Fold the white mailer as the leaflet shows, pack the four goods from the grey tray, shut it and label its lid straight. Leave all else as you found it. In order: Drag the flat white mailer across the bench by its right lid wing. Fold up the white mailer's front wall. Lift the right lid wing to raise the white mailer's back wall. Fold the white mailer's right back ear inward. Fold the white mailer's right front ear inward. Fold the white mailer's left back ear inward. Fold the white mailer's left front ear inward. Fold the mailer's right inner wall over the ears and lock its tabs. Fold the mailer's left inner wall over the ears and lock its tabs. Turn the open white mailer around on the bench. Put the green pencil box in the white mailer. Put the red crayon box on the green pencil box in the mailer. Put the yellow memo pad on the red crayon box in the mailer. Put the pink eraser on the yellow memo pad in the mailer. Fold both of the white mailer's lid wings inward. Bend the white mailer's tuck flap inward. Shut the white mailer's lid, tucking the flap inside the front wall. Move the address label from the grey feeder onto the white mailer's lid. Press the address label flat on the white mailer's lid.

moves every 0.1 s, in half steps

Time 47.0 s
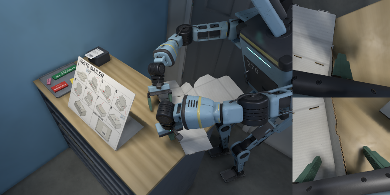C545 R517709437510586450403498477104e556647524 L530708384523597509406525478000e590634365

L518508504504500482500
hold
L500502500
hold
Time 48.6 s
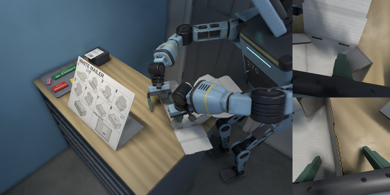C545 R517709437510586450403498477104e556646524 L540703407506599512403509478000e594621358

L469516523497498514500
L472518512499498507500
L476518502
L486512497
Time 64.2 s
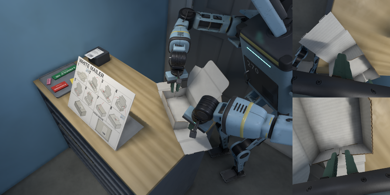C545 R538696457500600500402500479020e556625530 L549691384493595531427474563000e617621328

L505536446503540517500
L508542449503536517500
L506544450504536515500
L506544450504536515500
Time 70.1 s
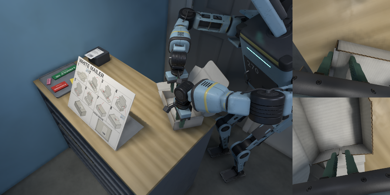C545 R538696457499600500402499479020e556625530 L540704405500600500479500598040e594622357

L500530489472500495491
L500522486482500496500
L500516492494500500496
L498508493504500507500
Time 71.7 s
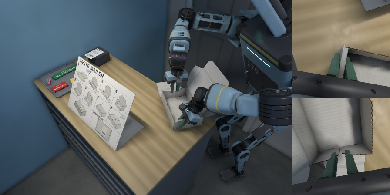C545 R537696457499600500402499479020e556625530 L537707401452587490479500598010e598617351

L498502493499500499494
L498502493499500499495
L498502493499500499495
L498502493500500500495
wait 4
L498500493499498499504
L498502493
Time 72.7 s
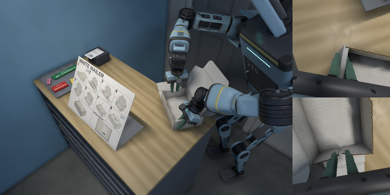C545 R537696457499600500402499479020e556625530 L537707401452587490479500598009e598617351

L498514493
L498524493
L498532493
L498538493500500497500
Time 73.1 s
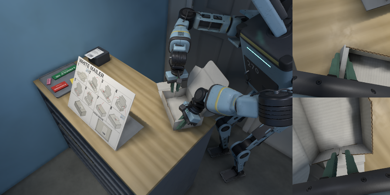C545 R538696457499600499402499479021e556625529 L537708401451587490479500598009e598618351

L498538493
L498542493
hold
hold
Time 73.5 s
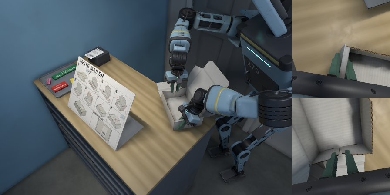C545 R538696457499600499402499479021e556625529 L537709401453588490480500598009e598619351

hold
L497534492500498503514
L497530492499500504509
L497524492497500503514
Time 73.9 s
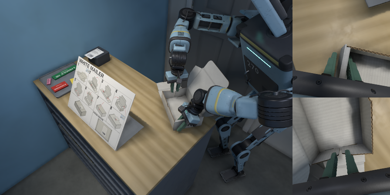C545 R538696457499600499402499479021e556625529 L538709401455589491479499598018e598619351

L496514493
L496504493
L497486494
L503466497500500503500
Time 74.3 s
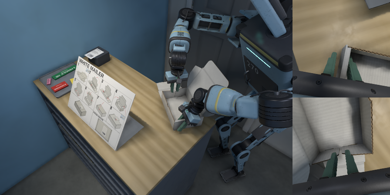C545 R537696457499600500402499479021e556625530 L538708400454588490479501598024e598618351

L518442504504500482500e515478481
Re499506496 L537428508507500459495e518490476
L540438508505500452500e506496494
L534458508497500455500
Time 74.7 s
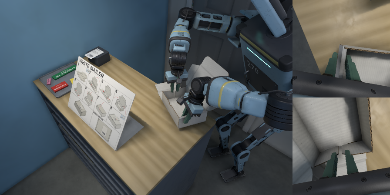C545 R538696457499600500402499479020e556625529 L545694401480598492478503598020e601616347

L524468510490498459495
L521480510484498462500
L514488508487500473495
L506496506496500487500
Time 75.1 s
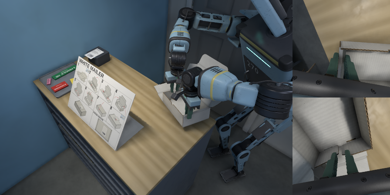C545 R537696457499600500402499479020e556625529 L549689403502598483479518596015e597614356

L503500503499500496495
hold
L499502504501502499496
L496504504503502500500
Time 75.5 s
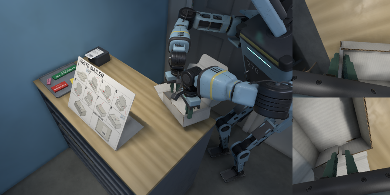C545 R537696457499600500402499479020e556625529 L549689402504598482479518596012e596614357

L486514500509500503496
L474524495514500503500
L470530496517502503500
L470528499516502504500
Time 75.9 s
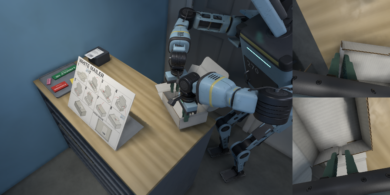C545 R537696457499600500402499480020e556625529 L544694401502600491478509597010e597618354

L475526503514502503500
L477524503511502503500
L482524504510502501500
L485520507509502503500
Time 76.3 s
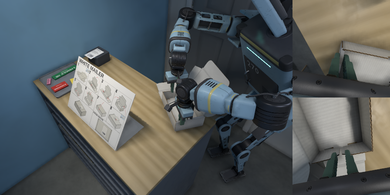C545 R538696457499600500402499480020e556625529 L541698400501600497479503598010e596622353

L490512507
hold
hold
L496508507503500500516
L496504504503498500534
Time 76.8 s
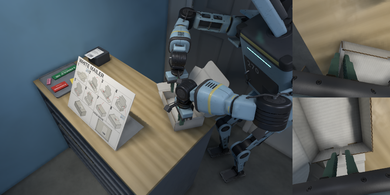C545 R538696457499600500402499480020e557625529 L540699400500600499479501598011e596623352

L497502497
L499498496
hold
L499496499500500500496
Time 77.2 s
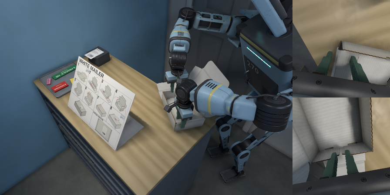C545 R538696457499600500402499479020e557625529 L540698400500600500478500598044e597623352

L507476501497500500500
L517456503494500497483
L526462508489500497500
L531484511484500496481
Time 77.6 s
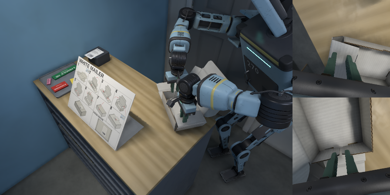C545 R538696457499600500402499479020e556625529 L543692401500600497478503597023e598618352

L533496509480500495500
L530498510480500495490
L517510508489500497500
L504526501
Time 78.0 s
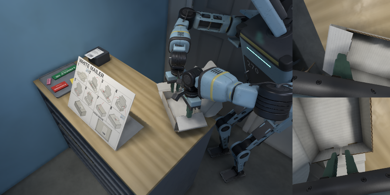C545 R538696457500600500402499479020e556625529 L550691403503599483478517596000e596615356

L499530499
L497526500e494504506
L497526500e496506507
R499512504 L497532500
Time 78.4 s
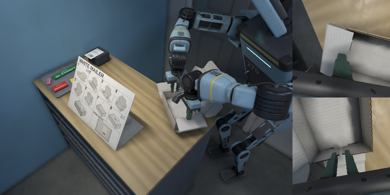C545 R538696457499600500402499479020e556625529 L550694403503599483478517596000e596616356

R499482504501498499500 L497532500500500497500
R496450507499492499500 L499528499
R487448513492476500495 L499510499
R480472523486458500490 L499490499503500500515
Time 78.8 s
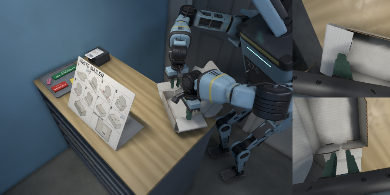C545 R537689458499600498403499474023e558622533 L550694403503598483478517596000e596616357

R478490529483446503500 L494488497509500503500
R478496531479442505496 L491490497517500505529
R481500531479440505500e518516554 L493496496523500505500
R479502533480440503493e519514549 L491502494521500504500
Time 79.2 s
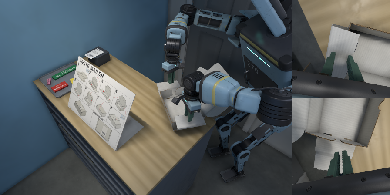C545 R533687465500599484422490439008e561625546 L549692402501600492478508597030e599617351

R479504533482442504500 L493522496514500503500
R481508534482444504500 L496544499
R484518537483450506500 L501562499499500499497
R484526537486456509500 L503576489494498497487
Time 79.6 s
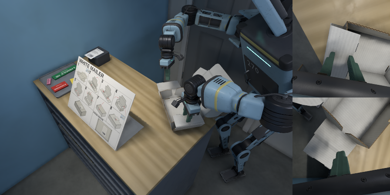C545 R529688473505596471455477414000e565631555 L548694404498600503478497598032e600620348

R484534537489462509500 L504576482
R484540537489466509500 L504576479494500494477
R495490479504514496500 L493506496501500499500
R502472460
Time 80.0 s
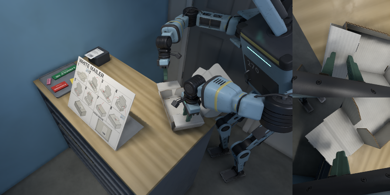C545 R527693479507594467472470409000e567635558 L547694404499600504478496597016e600621348

R501482476 L493508496500500503516
L503510497496500501500
hold
hold
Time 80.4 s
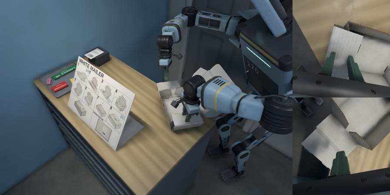C545 R527690476506595468467472410000e566633557 L546694404497600504478496597032e600620348

hold
R503496491506524494514e497488494
R505492486508550489509e494482489
R505492483510558487500e491480483
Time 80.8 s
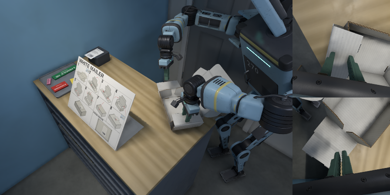C545 R528689474505595470450476417008e566631555 L546694404497600504478496597032e600620348

R507492484510558487505 L500508497499500499497
R507492484508558486500
R507492484510560484509
R505492483511560486500
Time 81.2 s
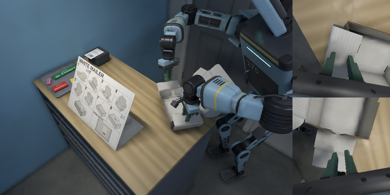C545 R530687471503597475417489446018e564628552 L546694404498600504478496597029e600620348

R507492482510556487510
R510496481513548490500e488484472
R512500479515538493519e487478465
R515508473517522497500 L500508497
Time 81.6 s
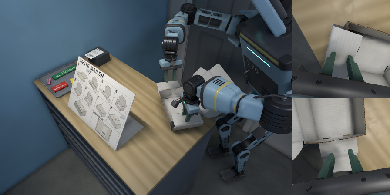C545 R532686467503598483402500479041e561625545 L546694404497600504478496597029e600620348

R517514471521508501524
R518518470523502503500
R518518470521502501500
R511526483513500501500
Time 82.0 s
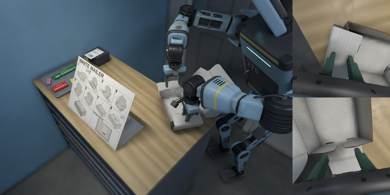C545 R536690460502600499401502484065e557623533 L546694404498600504478495597029e600620348

R503532494504500501490
R500526500
R500516497500500500489 L500506497500500500511
R499516496500498500500 L496490490507502501500
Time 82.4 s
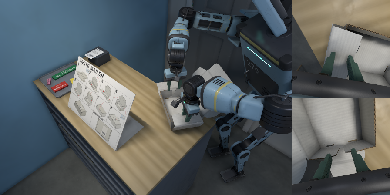C545 R537694459501600501401501484045e557625531 L547694404497600504478495597036e600620348

R498514493500498500492 L490470485518502504522
R500518494 L483468478528502505500
R500518494500498500493 L480478475535504507522
R499522496499498501500 L477484472538504507500
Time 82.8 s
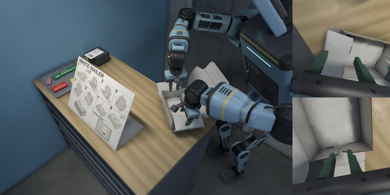C545 R537695458501600501401501483030e556626530 L544689400495598520480479596065e606623338

R499520496e499504496 L480488472538504507513
R499520499e499504496 L483502480534504505500
Re499506496 L484518493524504504500
L487536507516502504500
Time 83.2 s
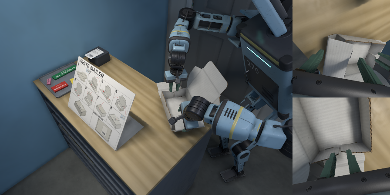C545 R536696457499600500401499483027e556625529 L540689396491588547485452587085e611632332

L492550514510500501500
L496536510
hold
hold
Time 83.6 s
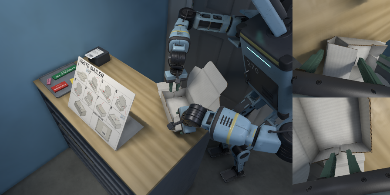C545 R536696457499600500401499483027e556625529 L539695398491586551485448584085e611637332

hold
L499500496511500503485
L500500494520500503477
L499508501508500500500
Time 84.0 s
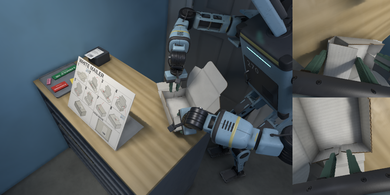C545 R536696457499600500401499483027e556625529 L540695397489582557486442581071e613639331

L496514516491500497490
L496516530477500495490e469472529
L493516538472500495490e461464540
L492508531469500495487
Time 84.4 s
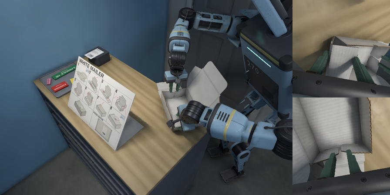C545 R537696457499600500402499483027e556625529 L539697401491588547485452586060e607634336

L495506523469500495486
L495512517472500495500
L494518511476500496500
L496518507479500496500
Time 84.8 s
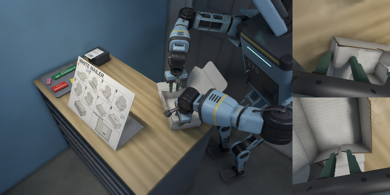C545 R536696457499600500402499482027e556625529 L538699405495597525483475595046e600629345

L497516506480500495500
L499516504480500495500
L499518501479500496497
L499526499474500495500
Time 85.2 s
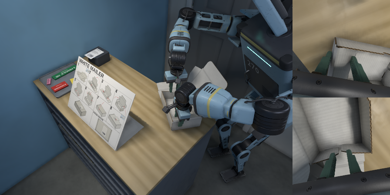C545 R536696457499600500402499482028e556625529 L538702405498600509482491598046e596627352

L499534496469500495494
L498536493469500495500
L498534493474500495491
L500528492484500496500
